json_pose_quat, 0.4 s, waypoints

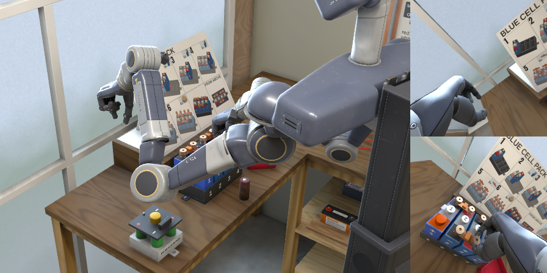R 491 13 148, 0 0 -100, 96 28 0, 6, tips 12 32 124, 17 61 125, 7 45 70, -10 42 62, -21 41 56. L 547 334 324, 0 0 -100, -97 -26 0, 14, tips 15 -26 125, 15 -67 125, 6 -44 74, -10 -40 66, -22 -39 59. Base. Camera -666 954 1085, 68 -51 -52, -60 -80 1
{"right": {"position": [0.491, 0.013, 0.148], "rotation": [0.000, 0.599, 0.801, 0.001], "gripper": 0.006, "thumb": [0.012, 0.032, 0.124], "index": [0.017, 0.061, 0.125], "middle": [0.007, 0.045, 0.070], "ring": [-0.010, 0.042, 0.062], "little": [-0.021, 0.041, 0.056]}, "left": {"position": [0.547, 0.334, 0.324], "rotation": [0.002, -0.794, 0.608, -0.001], "gripper": 0.014, "thumb": [0.015, -0.026, 0.125], "index": [0.015, -0.067, 0.125], "middle": [0.006, -0.044, 0.074], "ring": [-0.010, -0.040, 0.066], "little": [-0.022, -0.039, 0.059]}, "base": [0.000, 0.000, 0.000]}

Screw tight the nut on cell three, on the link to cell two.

{"right": {"position": [0.490, 0.014, 0.148], "rotation": [0.000, 0.598, 0.801, 0.000], "gripper": 0.013, "thumb": [0.016, 0.027, 0.124], "index": [0.015, 0.065, 0.125], "middle": [0.007, 0.045, 0.069]}, "left": {"position": [0.546, 0.334, 0.324], "thumb": [0.016, -0.026, 0.125], "little": [-0.021, -0.039, 0.059]}}
